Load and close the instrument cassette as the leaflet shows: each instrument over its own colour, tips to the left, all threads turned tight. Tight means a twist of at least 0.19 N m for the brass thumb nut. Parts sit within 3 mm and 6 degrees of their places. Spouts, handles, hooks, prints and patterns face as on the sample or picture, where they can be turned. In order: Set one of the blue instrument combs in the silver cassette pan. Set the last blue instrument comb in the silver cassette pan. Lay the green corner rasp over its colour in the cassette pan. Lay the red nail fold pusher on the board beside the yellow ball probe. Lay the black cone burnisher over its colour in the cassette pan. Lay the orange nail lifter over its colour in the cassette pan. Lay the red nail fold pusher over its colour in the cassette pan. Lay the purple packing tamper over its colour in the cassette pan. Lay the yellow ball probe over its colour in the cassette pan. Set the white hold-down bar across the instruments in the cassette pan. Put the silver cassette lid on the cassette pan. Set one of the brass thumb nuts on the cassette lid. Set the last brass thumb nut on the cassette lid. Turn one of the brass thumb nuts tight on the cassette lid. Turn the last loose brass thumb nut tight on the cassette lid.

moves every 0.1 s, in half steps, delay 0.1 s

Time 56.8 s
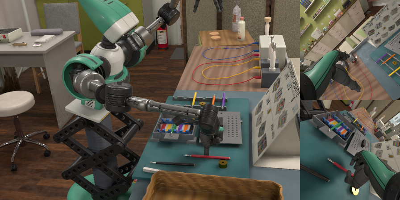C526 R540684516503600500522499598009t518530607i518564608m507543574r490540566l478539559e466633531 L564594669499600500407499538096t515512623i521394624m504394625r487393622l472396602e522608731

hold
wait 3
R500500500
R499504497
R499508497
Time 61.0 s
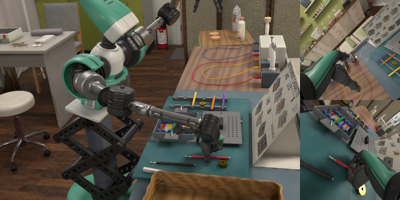C526 R540692515503600500523499597000t518535606i519554608m507544565r490541558l478541552e467637532 L564594669499600500407499538096t515512623i521394624m504394625r487393622l472396602e522608731

R500484500
R499482502
R499480502
R500480500
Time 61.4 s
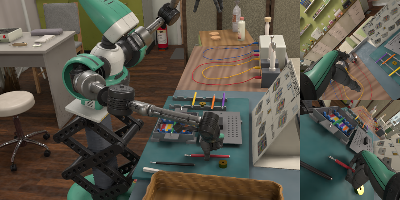C526 R540690515502600500523499597000t518535606i519554608m507545564r490542558l478541552e467636531 L564594669499600500407499538096t515512623i521394624m504394625r487393622l472396602e522608731

R500482500
R499484502
hold
R498494499
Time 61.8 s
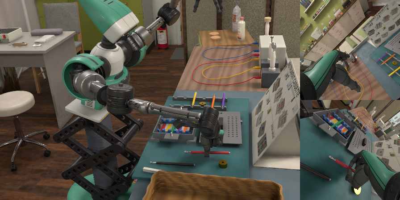C526 R540686515503600500523499597000t518535606i519554608m507545564r490542558l478541552e466635531 L564594669499600500407499538096t515512623i521394624m504394625r487393622l472396602e522608731

hold
hold
hold
R500488500
R501474503
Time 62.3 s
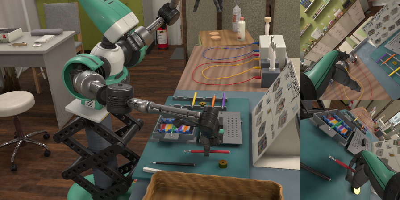C526 R540686515503600500523499597000t518535606i519554608m507545564r490542558l478541552e466635531 L564594669499600500407499538096t515512623i521394624m504394625r487393622l472396602e522608731

R500456513500504500500
R497446526500510500500
R494448551500522500500e434466464
R491458578502534501500e414466461
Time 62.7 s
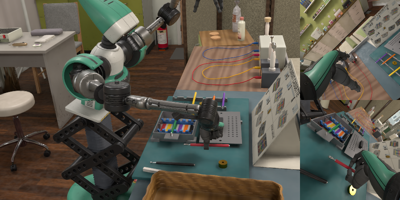C526 R540679517502600500525499597000t518535606i519554608m507545564r490542558l478541552e463631529 L564594669499600500407499538096t515512623i521394624m504394625r487393622l472396602e522608731

R488472604504544499500e405472462
R487484619504548499500
R487494629504552499500
R489498632505554498500
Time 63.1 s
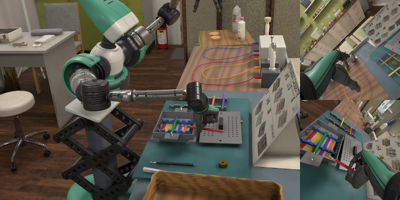C526 R538672536502600501550498586000t518535606i519554608m507545564r490542558l478541552e446625522 L564594669499600500407499538096t515512623i521394624m504394625r487393622l472396602e522608731

R488498634505554498500e456480493
R487500631505554498500e476470502
R487498629503554497500e493458508
R486500629505552498500e512452515
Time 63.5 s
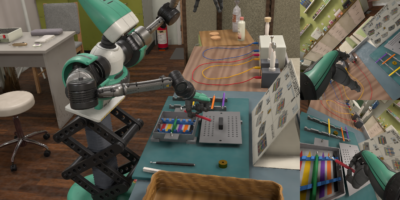C526 R535672562503600502578496562000t518535606i519554608m507545564r490542558l478541552e437621520 L564594669499600500407499538096t515512623i521394624m504394625r487393622l472396602e522608731

R489500626505552498500e535446526
R490498622503550497500e555454530
R488500623503552497500e576458542
R488498628503554497500
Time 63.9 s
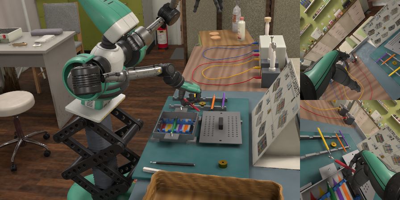C526 R533673587505600503595495531000t518535606i519554608m507545564r490542558l478541552e443612525 L564594669499600500407499538096t515512623i521394624m504394625r487393622l472396602e522608731

R489502626503554497500
R491504620503552497500e610454597
R492516605503544497500e601468604
R492528588501536496500
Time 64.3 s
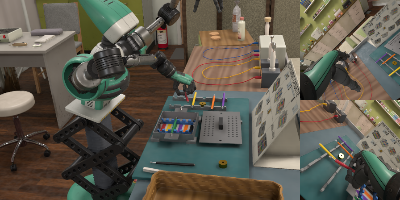C526 R531673611507600502600493496000t518535606i519554608m507545564r490542558l478541552e463603539 L564594669499600501407499538096t515512623i521394624m504394625r487393622l472396602e522608731

R493540561501526498500
R495544537503516499500
R500538519503508499500
R499526508
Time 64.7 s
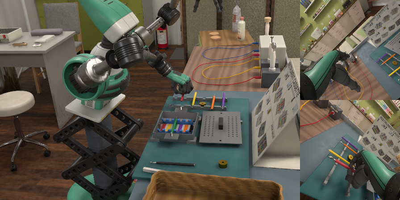C526 R530681625509600500597491476000t518535606i519554608m507545564r490542558l478541552e477602555 L564594669499600500407499538096t515512623i521394624m504394625r487393622l472396602e522608731

R499514502500502500500
hold
hold
hold
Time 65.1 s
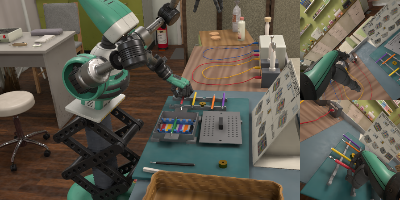C526 R530684626509600501596491474000t518535606i519554608m507545564r490542558l478541552e480604557 L564594669499600500407499538096t515512623i521394624m504394625r487393622l472396602e522608731

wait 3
R500500500
R502504501
R502508501503498499500
R503510503504498499500e501502498
R501510503504498499500
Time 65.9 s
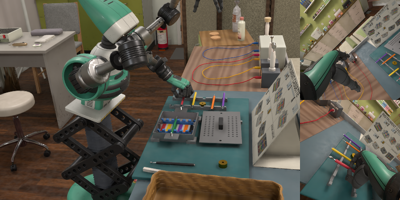C526 R530685626510599502596491475000t518535606i519554608m507545564r490542558l478541552e480605557 L564594669499600500407499538096t515512623i521394624m504394625r487393622l472396602e522608731

R502510501
R500512500
R502512501
R500510500
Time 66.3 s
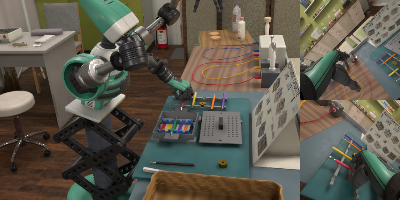C526 R530688626510599503597491475000t518535606i519554608m507545564r490542558l478541552e480605557 L564594669499600500407499538096t515512623i521394624m504394625r487393622l472396602e522608731

R500508500
hold
R500502500
hold
